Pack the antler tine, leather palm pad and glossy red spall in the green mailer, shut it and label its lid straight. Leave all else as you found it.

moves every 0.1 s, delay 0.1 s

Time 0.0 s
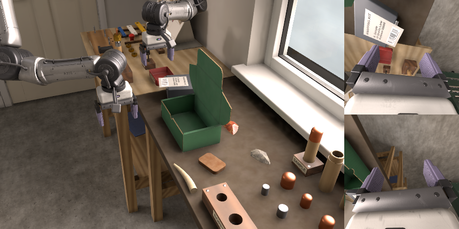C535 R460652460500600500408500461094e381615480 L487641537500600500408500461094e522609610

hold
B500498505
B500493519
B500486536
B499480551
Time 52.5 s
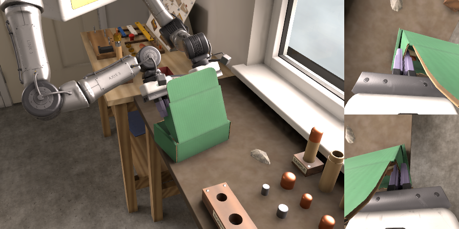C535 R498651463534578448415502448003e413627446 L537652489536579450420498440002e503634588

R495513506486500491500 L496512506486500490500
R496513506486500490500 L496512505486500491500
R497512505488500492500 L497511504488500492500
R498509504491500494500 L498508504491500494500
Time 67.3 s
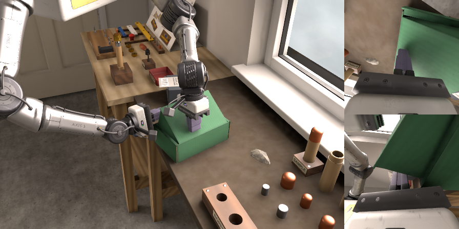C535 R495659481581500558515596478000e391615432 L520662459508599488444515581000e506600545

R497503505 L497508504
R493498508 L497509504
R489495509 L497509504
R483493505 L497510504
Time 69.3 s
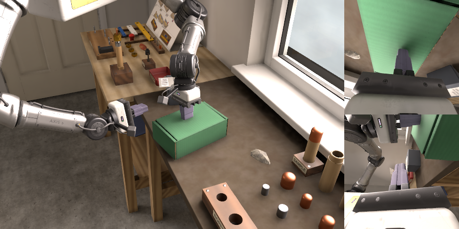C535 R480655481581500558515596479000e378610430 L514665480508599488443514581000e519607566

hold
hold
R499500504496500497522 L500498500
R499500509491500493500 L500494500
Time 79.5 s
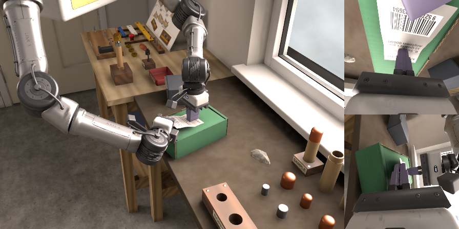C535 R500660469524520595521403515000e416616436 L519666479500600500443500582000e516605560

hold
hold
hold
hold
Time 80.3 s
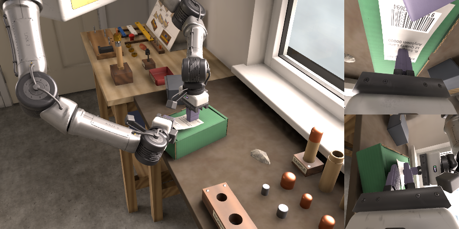C535 R499660468524520595521403515014e415616436 L519666479500600500443500582000e516605560

R488498492
R488498491
R484495489501500500523 L499499500
R478491486 L497494499
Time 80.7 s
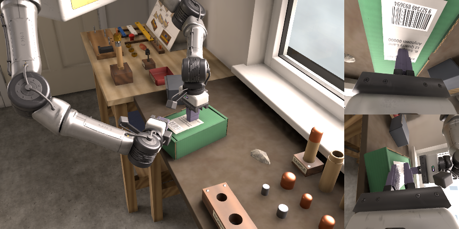C535 R494659465524520595521403515014e411615434 L519666479500600500443500582000e516605560

R473487482 L492490495
R472485480 L486490490
R477487483 L484495488
R485492490 L486502490
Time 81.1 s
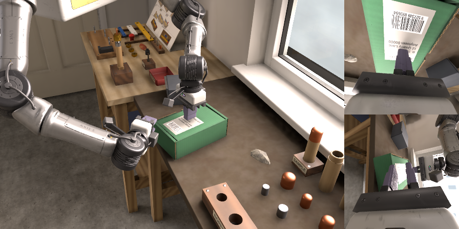C535 R484654458524519595521403514027e400610429 L516663477500600500443500582000e516604558

R493497496500499500500 L491508495
R498499500 L497510499
L500508500
L500505499
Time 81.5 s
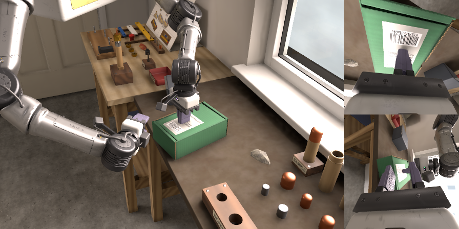C535 R479652455523520595521403515037e396608427 L512665474500600500443500582000e513605555

hold
L499498500
L497494498
L492488494
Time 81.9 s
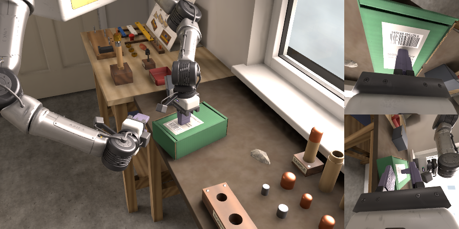C535 R480652455523520595521403515037e396608427 L511666474500600500443500582000e512605555

L487488490
L484492488
L485500490
L490507494
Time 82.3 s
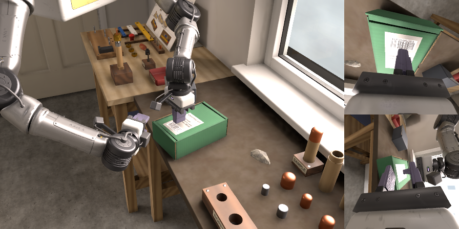C535 R480652455523520595521403515037e396608427 L507662471500600500443500582000e511604552

R500500500 L496512498
L499511500
L500508500
L500505500
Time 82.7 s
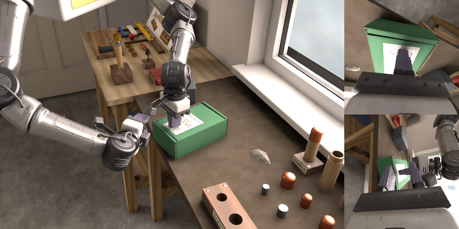C535 R479652455523520595521403515037e396608427 L504666469500600500443500582000e507605550

L500500500
L500496500
L500486500500500500536e507492500
L500474500
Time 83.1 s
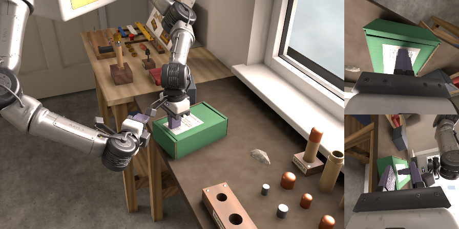C535 R479652455523520595521403515037e396608427 L504666469500600500443500582000e507605550

L501464500
L501458500
L500460500
L500469500
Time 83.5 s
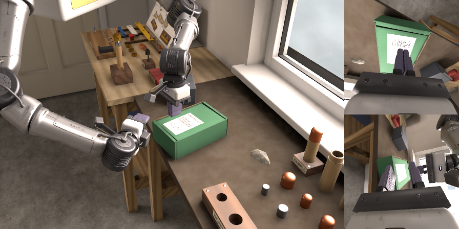C535 R479652455523520595521403515037e396608427 L504651469500600500443500582005e513600550

L500481500
L500492500
hold
hold
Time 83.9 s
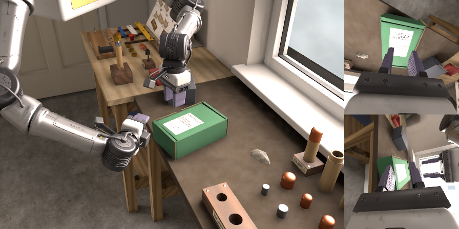C535 R479652455523520595521403515037e396608427 L504642469500600500443500582036e515596550

hold
hold
hold
hold
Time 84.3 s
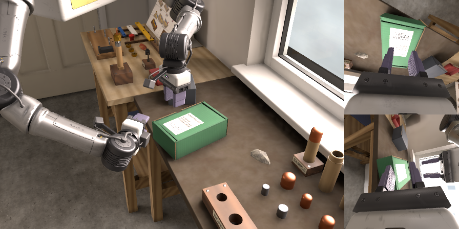C535 R479652455523520595521403515037e396608427 L504642469500600500443500582036e515596550

hold
hold
hold
hold
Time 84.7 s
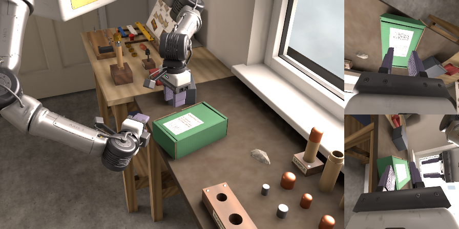C535 R479652455523520595521403515037e396608427 L504642469500600500443500582036e515596550

done
